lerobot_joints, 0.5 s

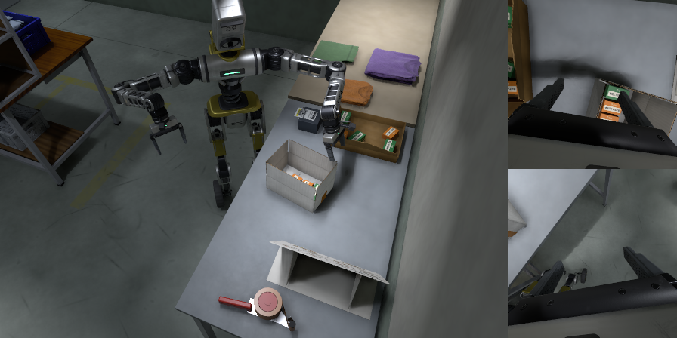R joints 68 78 -49 121 89 -90 21, 407 -320 308, 32 11 -94, 34 -94 0, 110. L joints 88 59 -87 88 70 -86 75, 529 396 230, 23 23 -94, 71 -70 0, 99. Torso joints 472. Base. Camera 1503 -121 1411, -63 9 -77, 19 98 -4
{"right_j1.pos": 67.6, "right_j2.pos": 78.4, "right_j3.pos": -48.8, "right_j4.pos": 120.7, "right_j5.pos": 88.8, "right_j6.pos": -90.2, "right_j7.pos": 20.7, "right_grip.pos": 100, "left_j1.pos": 87.9, "left_j2.pos": 59.2, "left_j3.pos": -86.8, "left_j4.pos": 88.0, "left_j5.pos": 70.4, "left_j6.pos": -86.3, "left_j7.pos": 74.5, "left_grip.pos": 90, "t1.pos": 471.5, "forward.pos": 0.0, "left.pos": 0.0, "turn_left.pos": 0.0}

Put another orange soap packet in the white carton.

{"right_j1.pos": 67.5, "right_j2.pos": 78.4, "right_j3.pos": -48.8, "right_j4.pos": 120.8, "right_j5.pos": 88.7, "right_j6.pos": -90.1, "right_j7.pos": 20.7, "right_grip.pos": 100, "left_j1.pos": 85.8, "left_j2.pos": 84.4, "left_j3.pos": -87.9, "left_j4.pos": 100.5, "left_j5.pos": 65.3, "left_j6.pos": -77.9, "left_j7.pos": 67.8, "left_grip.pos": 93, "t1.pos": 472.2, "forward.pos": -0.1, "left.pos": 0.0, "turn_left.pos": 0.0}
